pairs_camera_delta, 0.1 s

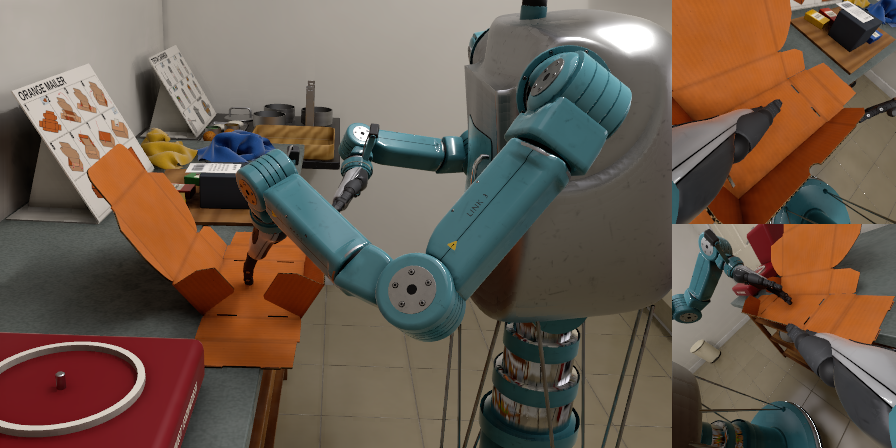R 72 0 1397, 58 66 -48, -82 46 -35, 29, tips 55 104 74, 27 143 97, 4 153 102. L -56 61 1189, 62 47 63, 79 -40 -47, 28, tips 56 -104 74, 27 -144 97, 14 -150 105. Base. Camera 1317, 4 -94 -33

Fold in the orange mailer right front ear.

R: position x=-18 y=-11 z=+2 rotation rx=+0.1 ry=-1.4 rz=-0.5 grip=-1 thumb thumb_x=+0 thumb_y=+0 thumb_z=+0 index index_x=+0 index_y=+0 index_z=+0 middle middle_x=+0 middle_y=+0 middle_z=+0 | L: position x=+2 y=+9 z=+4 rotation rx=-0.8 ry=+2.2 rz=-3.2 grip=+2 thumb thumb_x=+0 thumb_y=+0 thumb_z=+0 index index_x=+0 index_y=-1 index_z=-1 middle middle_x=-10 middle_y=-3 middle_z=-2 | base forward=+0 left=+0 turn_left=+0.0
